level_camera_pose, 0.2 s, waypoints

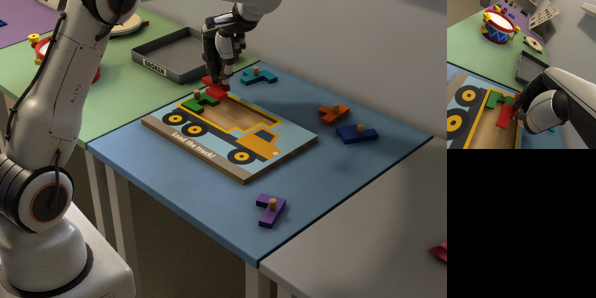R -22 780 1457, -1 100 -1, -50 1 87, 5, tips 22 53 176, 33 76 178, 9 81 178, -15 61 79, -31 59 72. Base. Camera 870, -1 56 83, 100 2 0
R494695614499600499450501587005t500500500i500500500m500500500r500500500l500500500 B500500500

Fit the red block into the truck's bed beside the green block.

R498699617500600500448500586000t500507498i500498499m500494498l501500500
